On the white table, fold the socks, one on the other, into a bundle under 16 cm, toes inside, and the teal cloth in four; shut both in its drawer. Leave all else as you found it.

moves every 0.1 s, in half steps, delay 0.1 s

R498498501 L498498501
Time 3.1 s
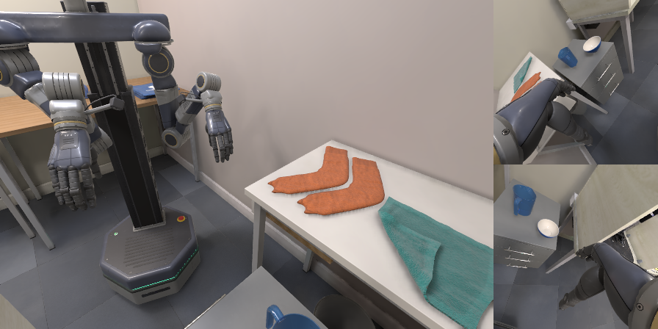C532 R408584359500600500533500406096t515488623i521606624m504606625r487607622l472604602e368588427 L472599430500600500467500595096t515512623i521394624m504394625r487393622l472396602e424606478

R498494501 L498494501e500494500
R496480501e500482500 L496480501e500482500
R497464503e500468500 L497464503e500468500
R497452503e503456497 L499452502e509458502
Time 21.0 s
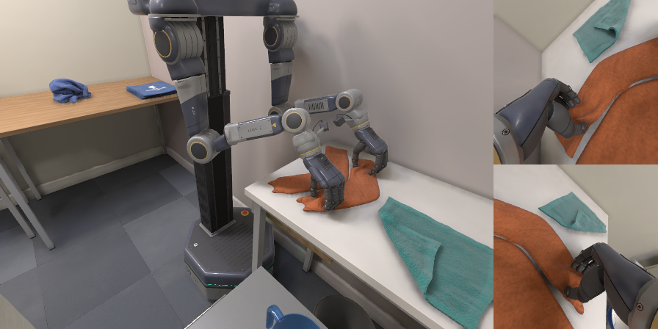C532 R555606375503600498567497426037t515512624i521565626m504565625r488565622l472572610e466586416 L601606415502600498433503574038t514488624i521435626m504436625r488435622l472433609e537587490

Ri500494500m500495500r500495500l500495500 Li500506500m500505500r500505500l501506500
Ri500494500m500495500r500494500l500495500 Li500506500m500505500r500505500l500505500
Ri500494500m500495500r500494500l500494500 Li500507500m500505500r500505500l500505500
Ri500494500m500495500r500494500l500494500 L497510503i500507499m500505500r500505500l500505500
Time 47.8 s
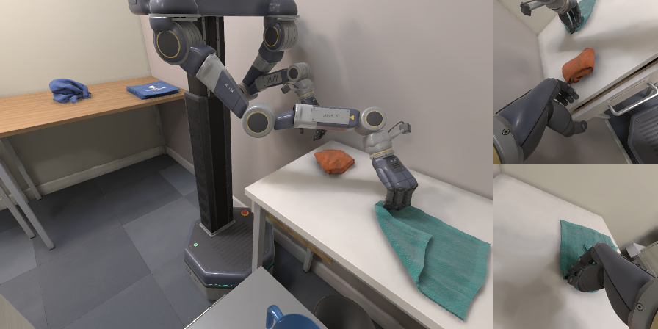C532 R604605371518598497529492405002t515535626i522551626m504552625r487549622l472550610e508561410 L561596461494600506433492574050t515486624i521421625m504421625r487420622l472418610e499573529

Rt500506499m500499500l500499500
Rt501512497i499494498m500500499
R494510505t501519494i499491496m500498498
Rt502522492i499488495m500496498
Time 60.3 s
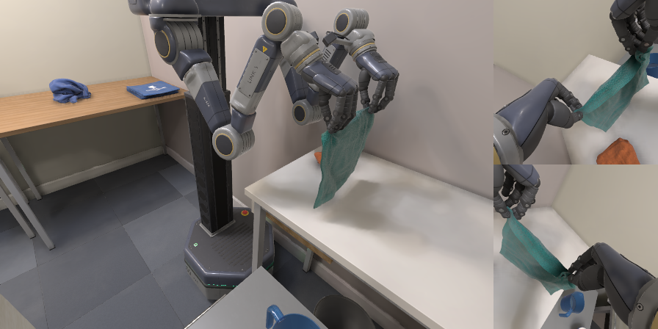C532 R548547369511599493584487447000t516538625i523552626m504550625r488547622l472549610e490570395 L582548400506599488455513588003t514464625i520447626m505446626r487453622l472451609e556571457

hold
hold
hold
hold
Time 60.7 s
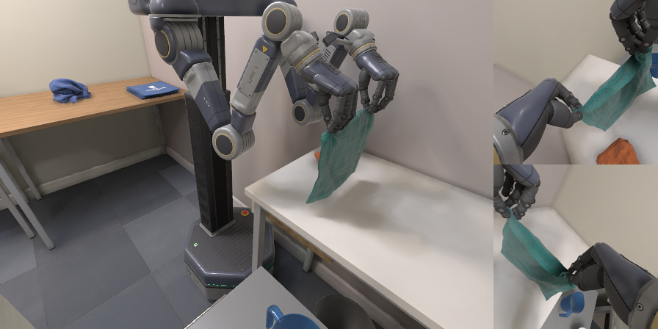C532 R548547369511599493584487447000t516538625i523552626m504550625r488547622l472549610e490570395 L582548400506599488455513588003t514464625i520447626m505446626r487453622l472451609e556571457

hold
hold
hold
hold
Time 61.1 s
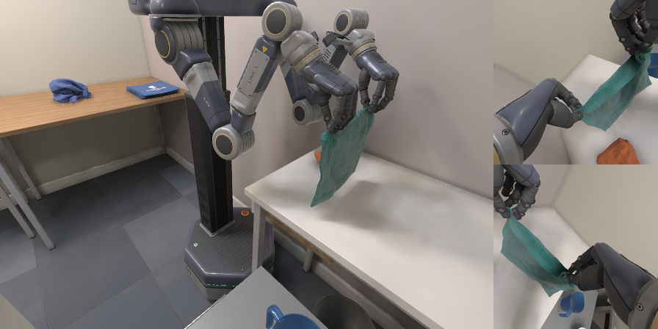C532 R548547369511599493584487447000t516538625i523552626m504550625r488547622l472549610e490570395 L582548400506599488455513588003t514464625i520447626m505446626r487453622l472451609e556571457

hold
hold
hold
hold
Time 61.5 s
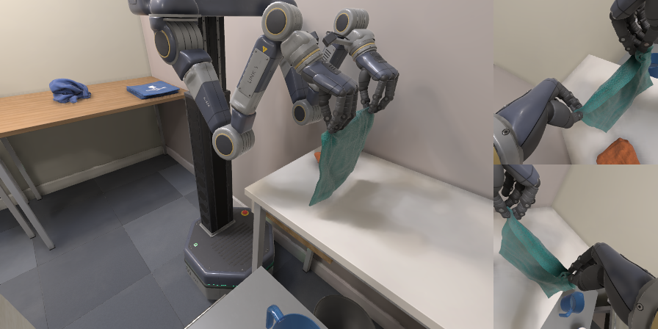C532 R548547369511599493584487447000t516538625i523552626m504550625r488547622l472549610e490570395 L582548400506599488455513588003t514464625i520447626m505446626r487453622l472451609e556571457

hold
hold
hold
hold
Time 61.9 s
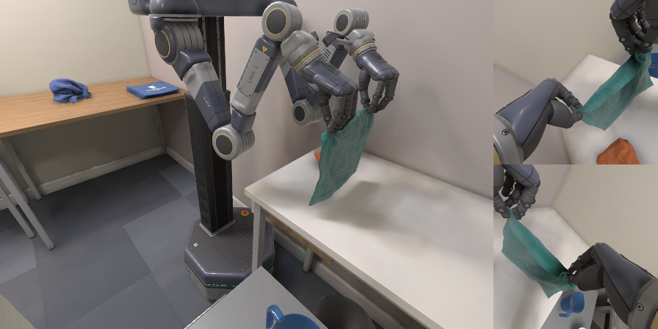C532 R548547369511599493584487447000t516538625i523552626m504550625r488547622l472549610e490570395 L582548400506599488455513588003t514464625i520447626m505446626r487453622l472451609e556571457

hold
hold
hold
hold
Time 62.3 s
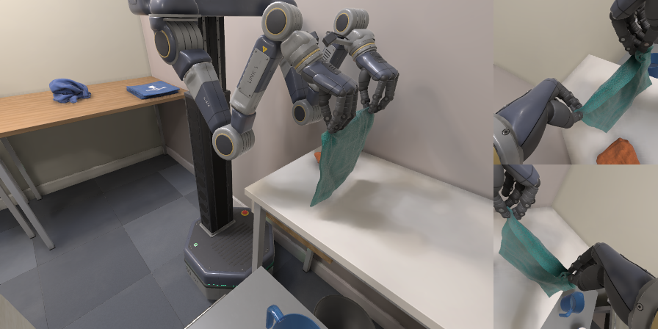C532 R548547369511599493584487447000t516538625i523552626m504550625r488547622l472549610e490570395 L582548400506599488455513588003t514464625i520447626m505446626r487453622l472451609e556571457

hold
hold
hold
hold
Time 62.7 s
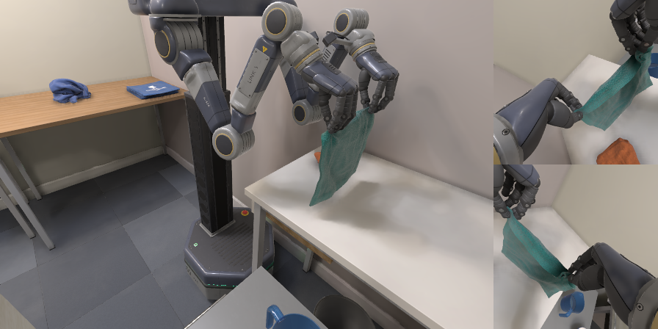C532 R548547369511599493584487447000t516538625i523552626m504550625r488547622l472549610e490570395 L582548400506599488455513588003t514464625i520447626m505446626r487453622l472451609e556571457

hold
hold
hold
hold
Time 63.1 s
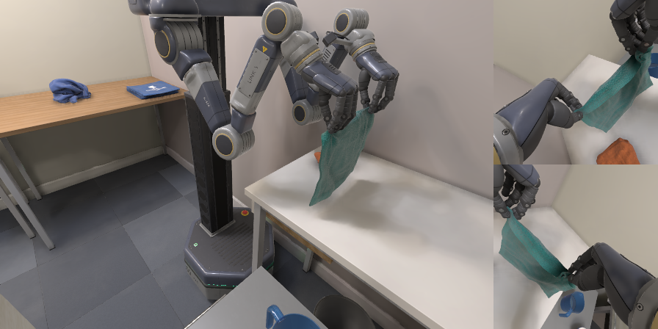C532 R548547369511599493584487447000t516538625i523552626m504550625r488547622l472549610e490570395 L582548400506599488455513588003t514464625i520447626m505446626r487453622l472451609e556571457

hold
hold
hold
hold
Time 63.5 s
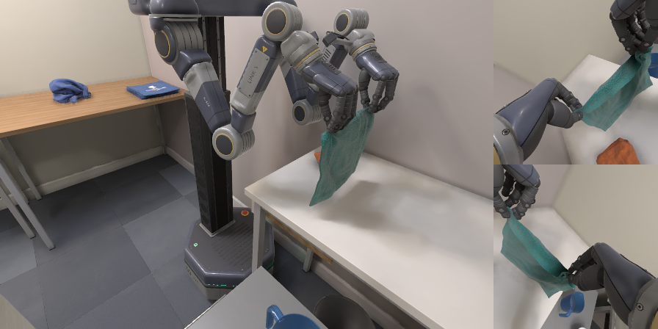C532 R548547369511599493584487447000t516538625i523552626m504550625r488547622l472549610e490570395 L582548400506599488455513588003t514464625i520447626m505446626r487453622l472451609e556571457

R503506495 L506506495
R512518487 L514516485
R525532474 L525530474
R533544461 L536542462
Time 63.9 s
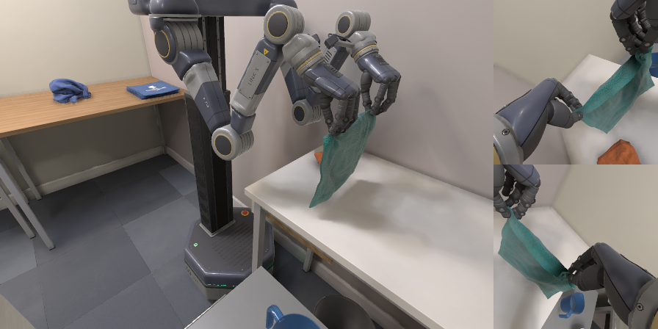C532 R550550367511599493584487447000t516538625i523552626m504550625r488547622l472549610e488571395 L584551398506599488455513588003t514464625i520447626m505446626r487453622l472451609e555572458

R539554456 L542550456
R542558454 L545554454
R543560452 L545558454
R543560452 L545558454
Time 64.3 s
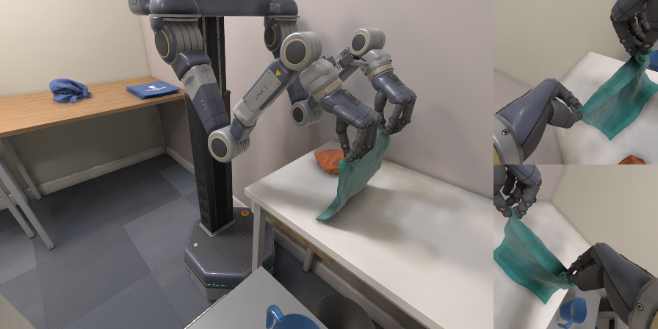C532 R558561358510599493584488447000t516538625i523552626m504550625r488547622l472549610e486573396 L592561389506599489455513588003t514464625i520447626m505446626r487453622l472451609e555573460

R542558451 L543558452
R542558451 L545558451
R542558451 L545558454
R539554456 L540554458
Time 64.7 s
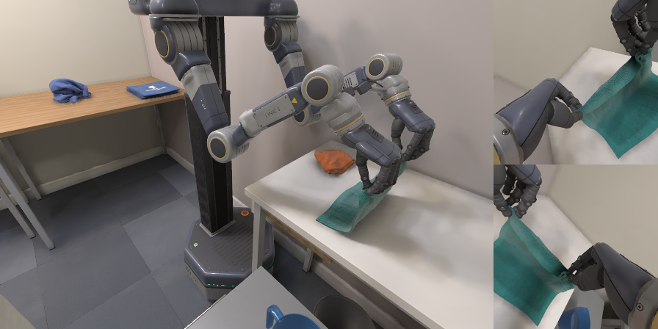C532 R569576346510599493584488447000t516538625i523552626m504550625r488547622l472549610e487572395 L603576377506599489455512588003t514464625i520447626m505446626r487453622l472451609e556572460

R522540476 L523540475
R502526499 L503524497
R477514525 L478514527
R458508546 L458510546
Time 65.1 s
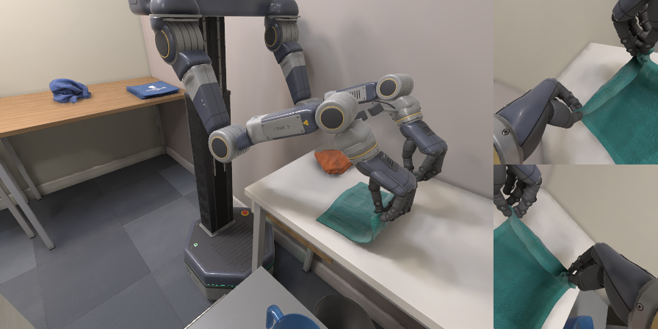C532 R572584342511599493584487447000t516538625i523552626m504550625r488547622l472549610e485573396 L607584373506599489455513588003t514464625i520447626m505446626r487453622l472451609e555574461

R452514554 L451514553
R455522549 L454520550
R467522536500500500500 L467522539
R478518524 L480518523
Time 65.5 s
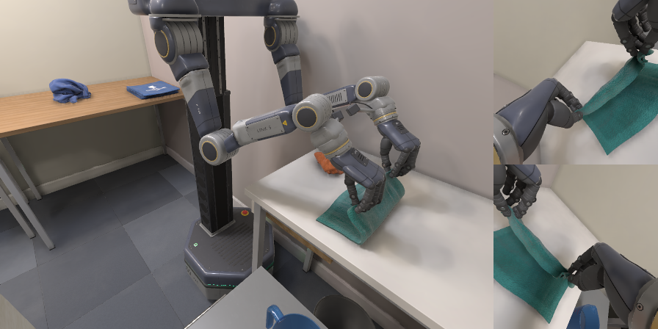C532 R563588353511599492584486447000t516538625i523552626m504550625r488547622l472549610e476580404 L597588384506599488455514588003t514464625i520447626m505446626r487453622l472451609e548581471

R489508512 L491508511
hold
hold
hold
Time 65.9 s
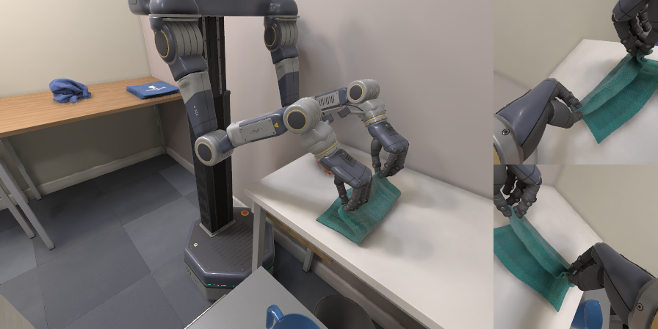C532 R561590355511599492584486447000t516538625i523552626m504550625r488547622l472549610e475581406 L595590385506599488455513588003t514464625i520447626m505446626r487453622l472451609e547581473

hold
hold
L498500501
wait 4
R496508501 L494508502
R492520499m501497498 L488520505t503481493i500513495
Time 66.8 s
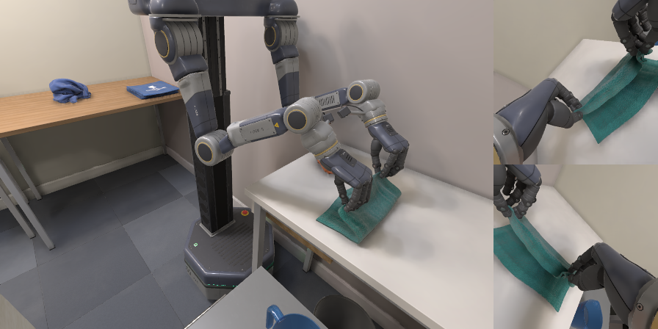C532 R561590355511599492584487447000t516538625i523552626m504550625r488547622l472549610e475582406 L595590385506599488455513588003t514464625i520447626m505446626r487453622l472451609e547582473

R484532503t500515495i497492497m501499499r499502500l500502500 L482532507t503485495i500509497m500505498r500498500l500497500
R481538508t500506498i498499499m500503500r499506500l500505500 L479534510t502493498i501501499m500500499r500493500l500493500
R484530511t499496500i499511501m500509501r500512500l500510500 L480528514t501501499i500494499m500495499r500491500l500488501
R486518512t500499499i500504499m500505500r500508500l500507500 L486518515t501500499m500497499l500492500
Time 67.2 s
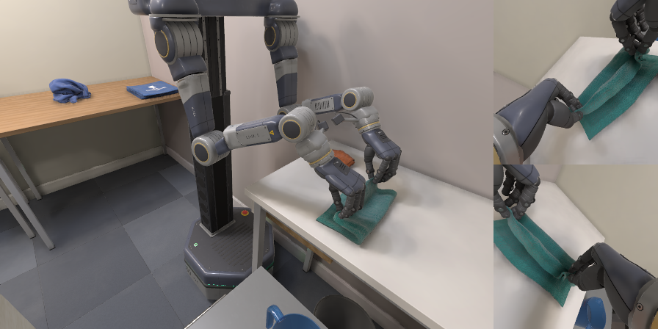C532 R558597356511599493584487447000t515538625i521554626m504553625r487551622l472552609e470584410 L591597387506599488455513588004t514464625i521446626m504444626r487449622l472447609e543584478

R492506509t500490500i500512499m500511500r500510500l500512500 L492508509t501507500i500488499m499491499r500490500l500492500
R495502507t500497500i500502499m500503500r500503500l500505500 L494502505t501505500i500493499m499495500r500493500l500495500
R497500505t500490500i500508500m500509500r500509500l500510500 L495498504t500509501i500492500m500492501r500491500l500491500
R495498504t500496500i500502500m500503500r500505500l500505500 L495498504t500504500i500498500m500496500r500494500
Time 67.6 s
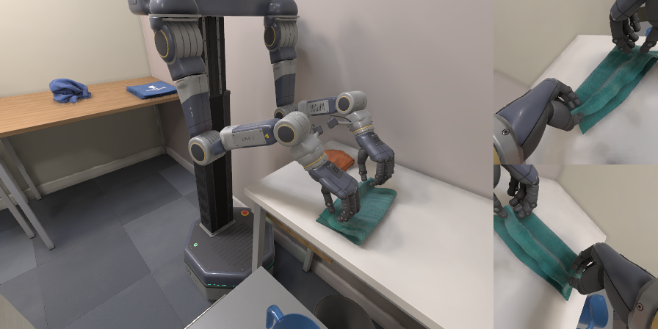C532 R556599357511599492584487447015t515532624i521563625m504562625r487561622l472563610e468585411 L590599389506599488455513588018t515469624i521435625m504437625r487438622l472436609e542585480

R495498504t500493500i500506500m500507500r500508500l501508500 L495498504t500505500i500496500m500495500r500493500l500493500
R497498505 L497498505t500503500m500497500
L497500505i500498500
R497498503
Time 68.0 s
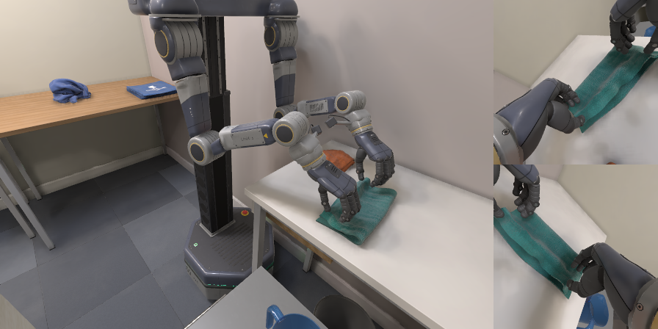C532 R556599358511599492584487447028t515525624i521568625m504569625r487569622l473572610e468585411 L589599389506599488455513588029t515475624i521431625m504431625r487431622l472429609e541585480

R497500503
L498498501
hold
hold
R497490503500494500500t500492500i500508500m500508500r500508500l500508500 L497488503
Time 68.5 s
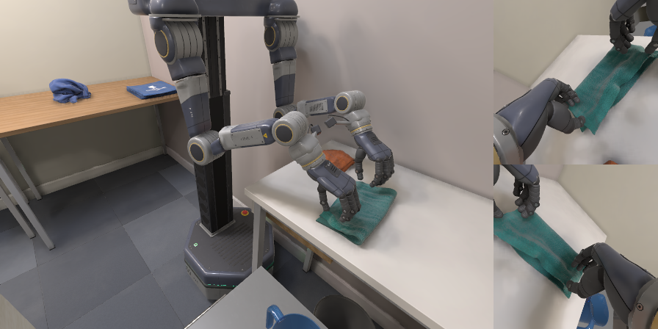C532 R556599358511599492584487447029t515525624i521569625m504569625r487570622l473572610e468585412 L589599390506599488455513588030t515476624i521431625m504431625r487430622l472428609e541585480

R495480507501488502500t500496500i500504500m500504500r500503500l500503500 L495474507t500504500i500496500m500496500r500496500l500496500
R494470508501480502500t500489500i500510500m500510500r500510500l500509499 L490460513500498500500
R495464510503472503500i500508500m500507500r500508500l500507499 L489452520
R505472512503466503500m500506500 L492456531501496502500t500507500i500494500m500494500r500494500l501494500
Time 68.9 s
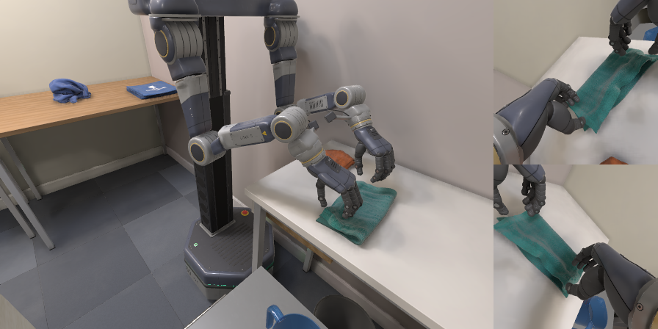C532 R555595359511599494588488455042t514519624i521575625m504576626r487576622l473578609e469584410 L588594391506599488454513588035t515478624i521428625m504428625r487427622l472425609e542585480

R515482511501464504500l500503500 L495468541504494502500t500504500i500497500m500496500r500497500l501496500
R522494510500464503500 L498478547504492502500t500510500i500491500m500490500r500491500l501493500
R526500509500464503500 L499484551503490503500t500503500i500497500m500497500r500497500l500497500
R526502509500464503500 L499488554504490505500t500510500i500490500m500491500r500490500l500490499
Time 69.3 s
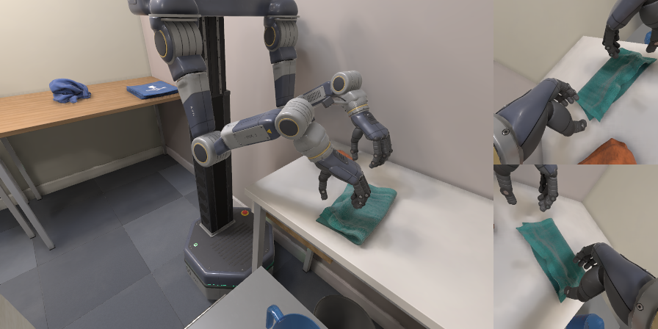C532 R559591361509600498598491483054t514512624i521582625m504581626r487583622l473585609e474580402 L587586400506599490450511586051t515486625i521420625m504419625r487420622l473418610e541585482

R528502511500464503500 L499488554505490503500t500503500i500497500m500498500r500497500l500497500
R529504509500464503500 L499488554505490503500t500510500i500490500m500490500r500490500l500491498
R529504509501464502500 L499488554505490503500t500503500i500497500m500497500r500497500l500498500
R528502511500464500500 L499488554505490503500t500510500i500490500m500490500r500490500l500494498
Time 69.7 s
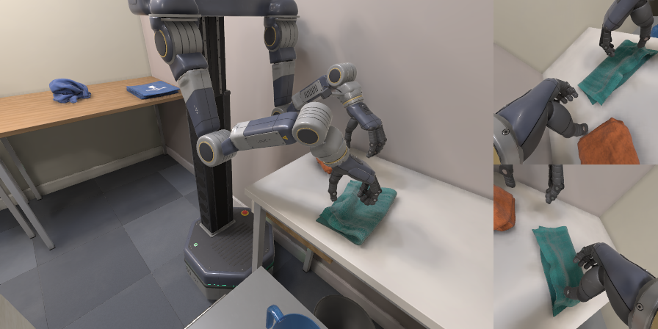C532 R565592363507600500599494511054t514512624i521582625m504581626r487583622l473585609e480575396 L587583412504600494443507582067t515494625i521412625m504412626r487411622l473410608e539586485

R528502511498464501500 L500488552504492502500t500504500i500496500m500496500r500496499l500497499
R526502509500464503500 L500488552504492502500t500511500i500489500m500489500r500489499l500492497
R528504508500464503500 L499490554504490505500t500505500i500496500m500495500r500496500l499493497
R526508509498464501500 L499490548504490505500t501510498i500493499m500489499r500489500l500492496
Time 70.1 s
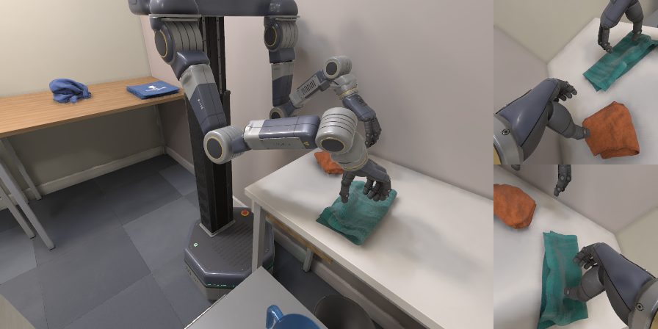C532 R571593365505600501593495535054t514512624i521582625m504581626r487583622l473585609e485570391 L587581423502600497438504578082t514502625i521404626m504405626r487404622l473406607e538587487

R521512509498464501500 L498490541504492502500t501507498i500493498l500493496
R512522505500468500500 L498492528i500494499m500494500l499493496
R508528503500472500500 L499496517501498502500
R503526503500478500500 L498498507501498502500t500501500l499496498
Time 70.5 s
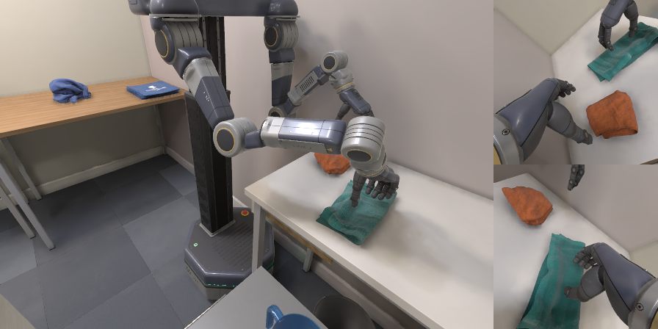C532 R576597366503600502579496561054t514512624i521582625m504581626r487583622l473585609e493561386 L587579432500600499433501574096t515512623i521394624m504394625r487394622l473399604e537587489

R498518501500486500500
R496510501500494500500
hold
hold
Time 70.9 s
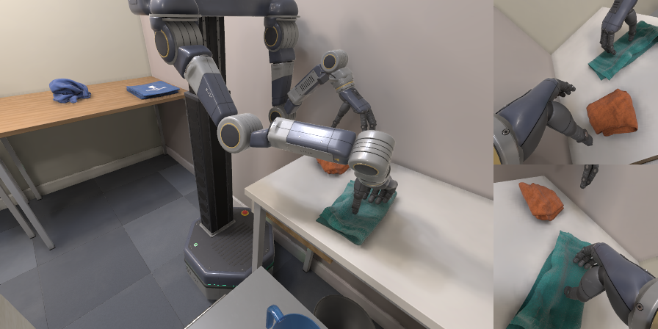C532 R576601366503600503573496568054t514512624i521582625m504581626r487583622l473585609e495560386 L587579432500600500433500574096t515512623i521395624m504394625r487393622l472396602e537587489

R497504503
R495516510
R493522511
R495520507
